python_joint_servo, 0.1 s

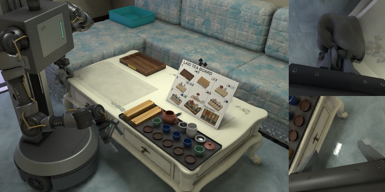R joints 19 16 -17 95 -61 -67 75, 559 -190 546, 47 15 -87, 13 -99 -10, 110. L joints -26 65 -119 100 60 -27 -18, -198 457 482, -2 -1 -100, 100 5 -2, 23. Torso joints 545. Base. Camera 1032 -1146 1505, -28 79 -54, 94 33 0
right.servo_j([0.331, 0.276, -0.291, 1.661, -1.058, -1.170, 1.307])
right.gripper.move(0.110)
left.servo_j([-0.454, 1.132, -2.073, 1.746, 1.041, -0.476, -0.307])
left.gripper.move(0.023)
torso.move(0.545)
base.move(0.000, 0.000, 0.000)

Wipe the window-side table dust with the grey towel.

right.servo_j([0.332, 0.269, -0.286, 1.669, -1.075, -1.182, 1.318])
left.servo_j([-0.445, 1.113, -2.061, 1.700, 1.022, -0.475, -0.264])
left.gripper.move(0.014)
torso.move(0.544)
